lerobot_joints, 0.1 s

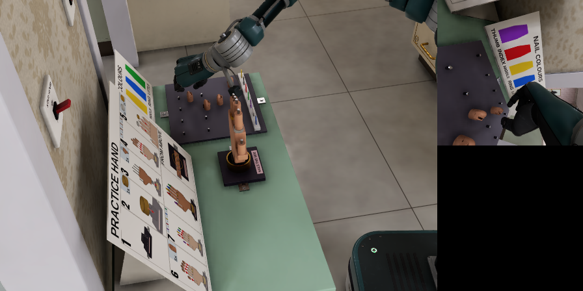R joints 99 38 -117 88 43 -60 43, 694 -225 50, 18 -56 -81, 96 29 1, 13, tips 15 27 125, 16 66 125, 6 44 75, -10 40 66, -22 39 60. Torso joints 597. Base. Camera 527 902 905, 6 -72 -69, -100 -3 -6
{"j1.pos": 99.4, "j2.pos": 37.7, "j3.pos": -116.9, "j4.pos": 87.5, "j5.pos": 43.5, "j6.pos": -60.0, "j7.pos": 42.7, "grip.pos": 13, "thumb_x.pos": 15.2, "thumb_y.pos": 27.0, "thumb_z.pos": 124.9, "index_x.pos": 15.6, "index_y.pos": 66.1, "index_z.pos": 125.1, "middle_x.pos": 6.2, "middle_y.pos": 43.6, "middle_z.pos": 74.7, "ring_x.pos": -9.7, "ring_y.pos": 40.0, "ring_z.pos": 66.4, "little_x.pos": -21.6, "little_y.pos": 38.8, "little_z.pos": 59.9, "t1.pos": 597.0, "forward.pos": 0.0, "left.pos": 0.0, "turn_left.pos": 0.0}

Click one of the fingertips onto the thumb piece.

{"j1.pos": 99.0, "j2.pos": 37.7, "j3.pos": -116.9, "j4.pos": 87.3, "j5.pos": 43.1, "j6.pos": -59.8, "j7.pos": 43.0, "grip.pos": 13, "thumb_x.pos": 15.3, "thumb_y.pos": 27.0, "thumb_z.pos": 125.0, "index_x.pos": 15.5, "index_y.pos": 66.5, "index_z.pos": 125.1, "middle_x.pos": 6.1, "middle_y.pos": 43.5, "middle_z.pos": 74.8, "ring_x.pos": -9.7, "ring_y.pos": 40.0, "ring_z.pos": 66.5, "little_x.pos": -21.1, "little_y.pos": 38.8, "little_z.pos": 59.7, "t1.pos": 597.0, "forward.pos": 0.1, "left.pos": 0.1, "turn_left.pos": 0.0}
